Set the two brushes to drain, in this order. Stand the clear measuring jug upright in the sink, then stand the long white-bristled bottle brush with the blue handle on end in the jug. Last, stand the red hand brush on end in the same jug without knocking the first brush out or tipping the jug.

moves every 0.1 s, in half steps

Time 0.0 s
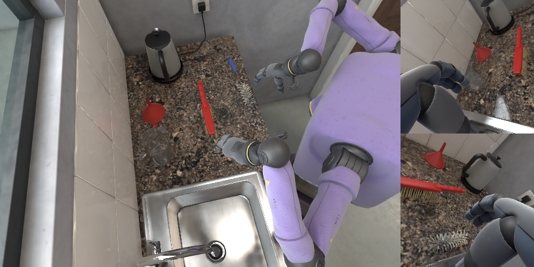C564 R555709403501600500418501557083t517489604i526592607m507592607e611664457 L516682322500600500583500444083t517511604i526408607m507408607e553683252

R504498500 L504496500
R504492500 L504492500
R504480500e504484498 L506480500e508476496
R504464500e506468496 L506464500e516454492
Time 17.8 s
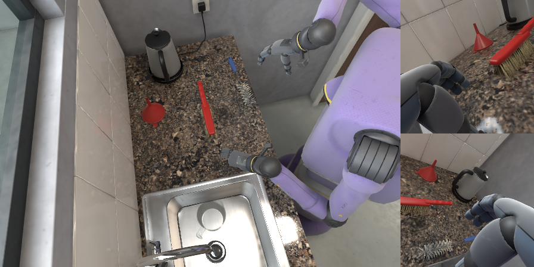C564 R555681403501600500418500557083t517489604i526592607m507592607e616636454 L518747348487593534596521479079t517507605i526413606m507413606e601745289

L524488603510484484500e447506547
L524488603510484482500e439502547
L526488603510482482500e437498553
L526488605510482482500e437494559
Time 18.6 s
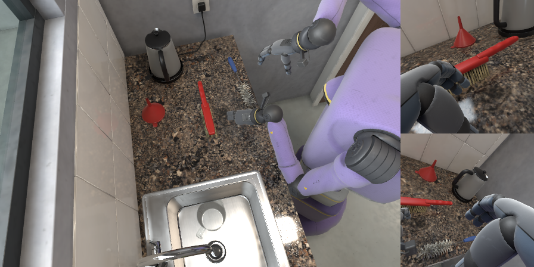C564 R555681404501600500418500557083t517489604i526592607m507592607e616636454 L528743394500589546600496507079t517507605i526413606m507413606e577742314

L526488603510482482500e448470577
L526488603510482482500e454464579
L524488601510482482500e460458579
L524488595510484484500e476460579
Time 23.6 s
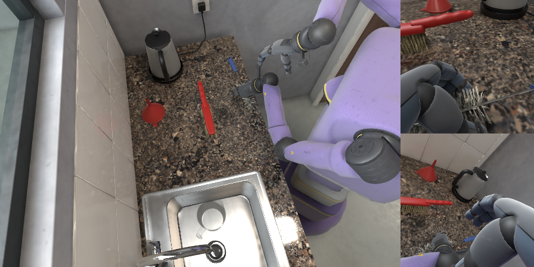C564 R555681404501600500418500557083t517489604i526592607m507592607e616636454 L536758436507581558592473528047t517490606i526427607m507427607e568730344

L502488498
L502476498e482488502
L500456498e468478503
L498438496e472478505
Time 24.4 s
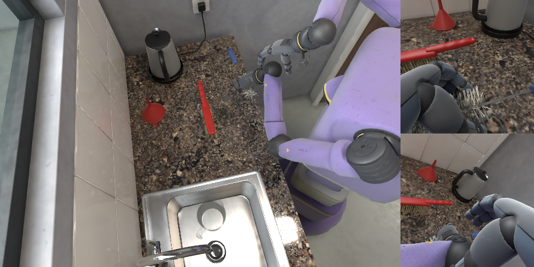C564 R555681404501600500418500557083t517489604i526592607m507592607e616636454 L535738434507581558592473528047t517490606i526427607m507427607e561725345

L500480494
hold
L502496498
hold
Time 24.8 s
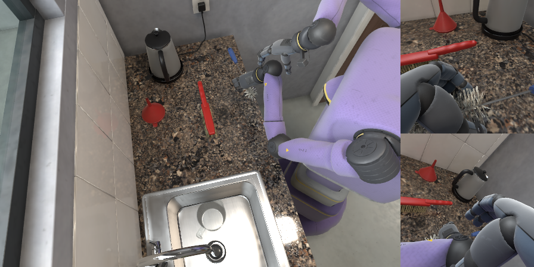C564 R555681404501600500418500557083t517489604i526592607m507592607e616636454 L535736434507581558592473527047t517490606i526427607m507427607e560724345

L502496496
L498494488498502502500
L495492476496504504500
L485484456492510506500e469494465
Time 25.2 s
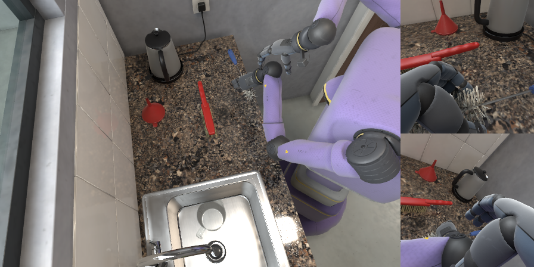C564 R555681404501600500418500557083t517489604i526592607m507592607e616636454 L534736430507583556593475526047t517490606i526427607m507427607e559724343

L479478436490516510500e443482443
L472472415486520514500e426466422
L468472405482520514500e434466414
L466470401482522514500e450470413
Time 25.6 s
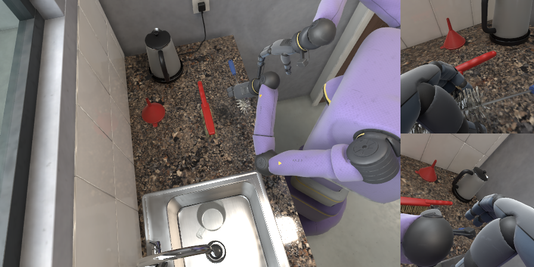C564 R555681404501600500418501557083t517489604i526592607m507592607e616636454 L528731414506588547598485516047t517490606i526427607m507427607e546719328

L470470401482522514500e462474411
L470470401482522514500
L468470403482522514500
L468470403482522514500
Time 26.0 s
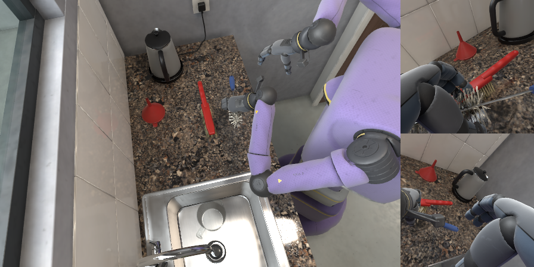C564 R555681403501600500418500557083t517489604i526592607m507592607e616636454 L520725390502595532600498499047t517490606i526427607m507427607e539713308

L468468401482522514500
L468468403484522514500
L468470403484522514500e500448398
L470470403482522514500e506438396
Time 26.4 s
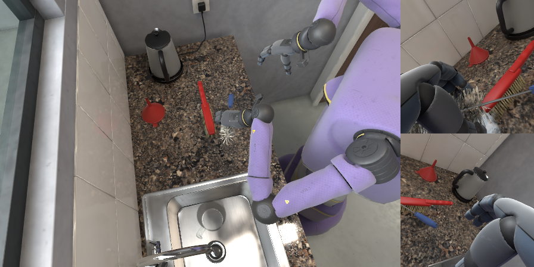C564 R555681403501600500418501557083t517489604i526592607m507592607e616636454 L513719368497598519598507482047t517490606i526427607m507427607e538704286

L470470403482522516500e518442398
L470470403482522514500e530442399
L470470403482522514500e536424403
L472470407484522516500e544412409
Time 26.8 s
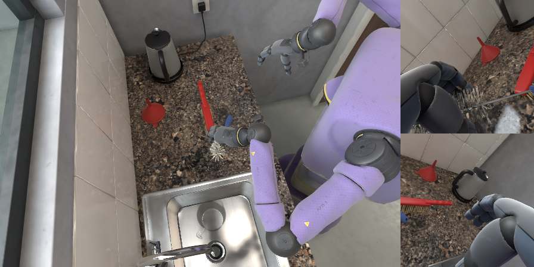C564 R554681403501600500418500557083t517489604i526592607m507592607e616636454 L507714350489599508593513466047t517490606i526427607m507427607e544689264

L474474411482522516500
L478480419482524516500
L480484432482524516500
L483488442480524516500
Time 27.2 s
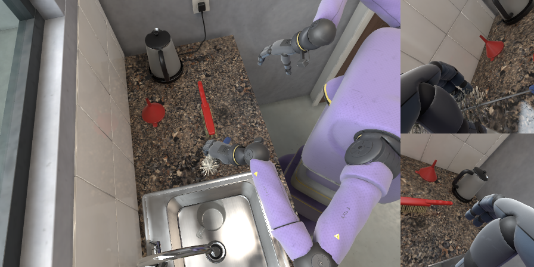C564 R555681403501600500418500557083t517489604i526592607m507592607e616636454 L500709331477597496582518446047t517490606i526427607m507427607e555669249

L487492448480526516500
L487494450480526518500
L489496452480526518500
L489494452480526518500
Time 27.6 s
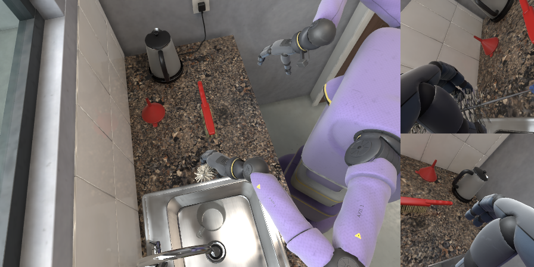C564 R555681403501600500418501557083t517489604i526592607m507592607e616636454 L496709320463592487568517428047t517490606i526427607m507427607e563654245

L489494452480526516500
L489496452480526516500
L489496450480526518500
L489496450480526518500
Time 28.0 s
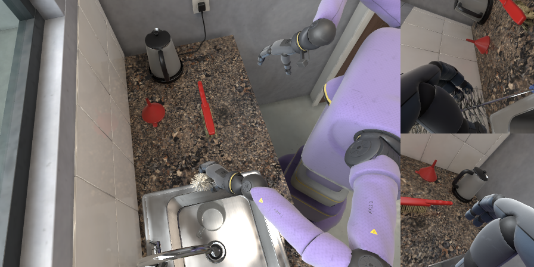C564 R554681403501600500418501557083t517489604i526592607m507592607e616636454 L493708309449584482550513414047t517490606i526427607m507427607e569644244

L489494450480526518500
L489496452480526518500
L489496452480524518500
L491496456480522516500
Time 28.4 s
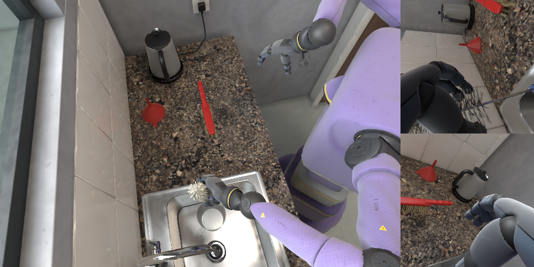C564 R554681403501600500418500557083t517489604i526592607m507592607e616636454 L489708298435574481532504405047t517490606i526427607m507427607e574639244

L493496462484520512500
L495496472488514508500
L498496484494508506500
L502496494496504504500
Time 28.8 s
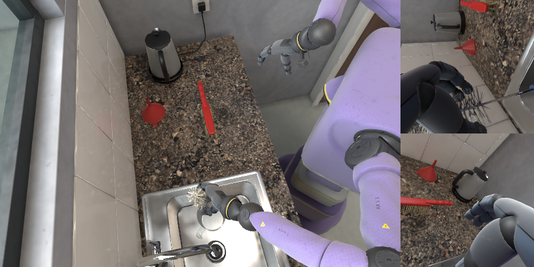C564 R554681403501600500418501557083t517489604i526592607m507592607e616636454 L488707293429568482523498403047t517490606i526427607m507427607e576636245

hold
L504496500500500500500
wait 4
L504496502
L506496504
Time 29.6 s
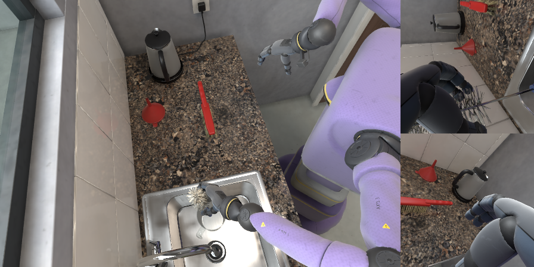C564 R555681403501600500418500557083t517489604i526592607m507592607e616636454 L488707293429568482523498403047t517490606i526427607m507427607e576636245

hold
hold
hold
L500506498500500502500
L498518498500500504500t504466491
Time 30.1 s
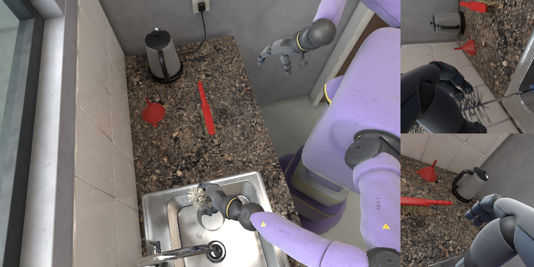C564 R555681403501600500418500557083t517489604i526592607m507592607e616636454 L488708293429568482523498403047t517490606i526427607m507427607e576637244

L492540498500500504500
L488558500500500504500
L482572502500500500500
L480576502
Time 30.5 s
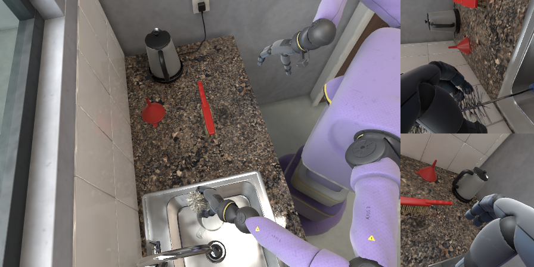C564 R555681403501600500418500557083t517489604i526592607m507592607e616636454 L484720293428567482523499403047t517490606i526427607m507427607e572651241

L482574502500500496500
L486570502500500496500
L488566500500500496500
L490560500500500496500
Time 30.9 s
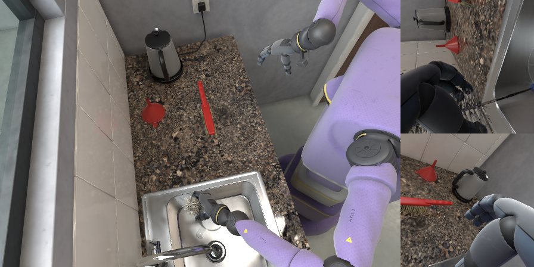C564 R554681403501600500418500557083t517489604i526592607m507592607e616636454 L480736293430569483522498403047t517490606i526427607m507427607e565664242

L492556500498500494500
L492550500
L496540500500500498500
L498522502500500498500
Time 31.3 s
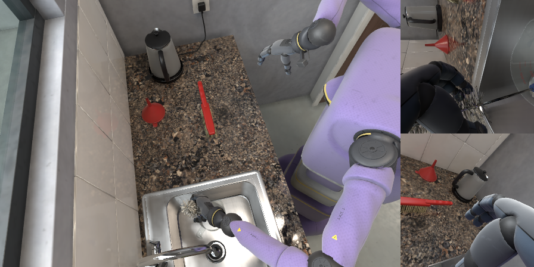C564 R554681403501600500418501557083t517489604i526592607m507592607e616636454 L477748293432571482522497403047t517490606i526427607m507427607e561670245

hold
hold
hold
L502500498
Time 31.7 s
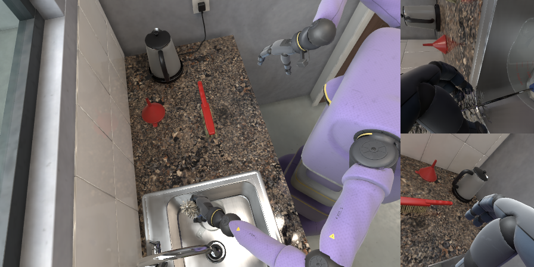C564 R555681403501600500418500557083t517489604i526592607m507592607e616636454 L477749293432572482522497403047t517490606i526427607m507427607e560671245

L502504498
L502506498
L504508498502500502500
L504508500
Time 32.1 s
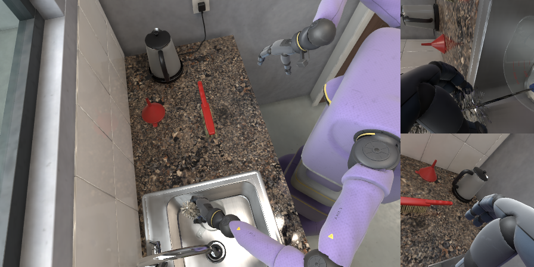C564 R554681403501600500418500557083t517489604i526592607m507592607e616636454 L477751292432572482523497403047t517490606i526427607m507427607e560672245

L502508502
L504496500
hold
hold
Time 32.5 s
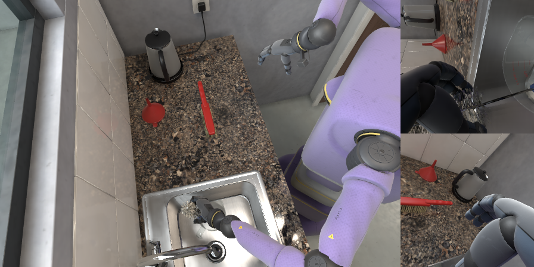C564 R555681403501600500418500557083t517489604i526592607m507592607e616636454 L477751292432571483523498403047t517490606i526427607m507427607e560673245

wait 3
Lt503471493i500521495m500512498
Lt501487499i500509499m500505500
Lt500501500i500499500m500499500
Lt500503500i500497500m500497500
Lt500504500i500495500m500495500
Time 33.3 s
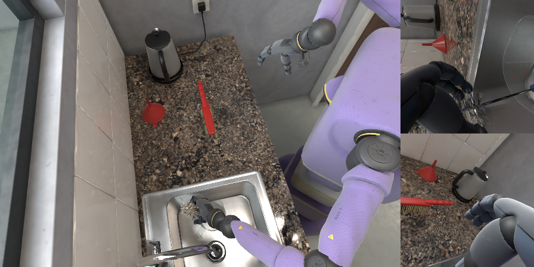C564 R555681403501600500418500557083t517489604i526592607m507592607e616636454 L477751292432571483522498403052t516493606i526425607m507425607e560673245

Lt501512499i500489500m500489500
Lt501509500i500492500m500492500
Lt500505500i500498500m500498500
Lt500499500i500502500m500502500
hold
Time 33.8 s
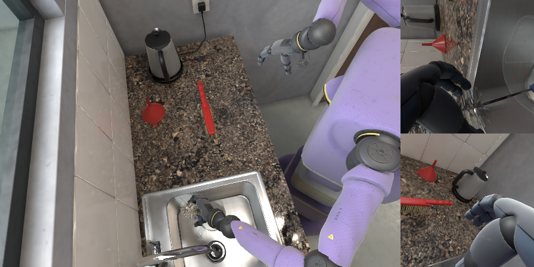C564 R555681403501600500418500557083t517489604i526592607m507592607e616636454 L477751292432571483522498403066t517500606i526419607m507419607e560673245

Lt500499500
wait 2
L510492502t500497500i500501500
L518486502t500486501i500509500m500505500
L532482505t500494501i500504500m500502500
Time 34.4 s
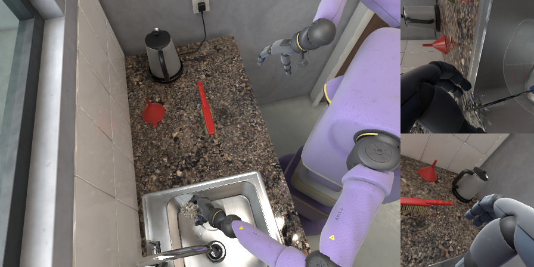C564 R554681403501600500418501557083t517489604i526592607m507592607e616636454 L479751292432571483522498403060t517496606i526421607m507421607e561672245

L544476505t501484500i500513499m500507500
L550472507t500505499i500499500m500499500
L550474507
L538480505
